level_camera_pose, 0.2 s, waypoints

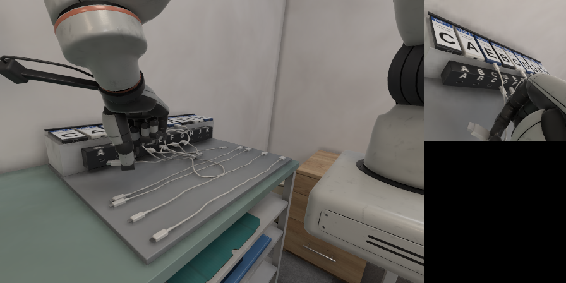R -167 176 420, -1 99 16, -13 -16 98, 0, tips 23 56 154, 27 72 157, 9 64 89, -15 62 79, -32 60 72. Base. Camera 254, 1 27 96, 100 -5 0
R458544355499599516487484598000t500500500i500500500m500500500r500500500l500500500 B500500500

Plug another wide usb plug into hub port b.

R461543357503599516502484599000t504519490i504481487m500500499r501500499l501500500
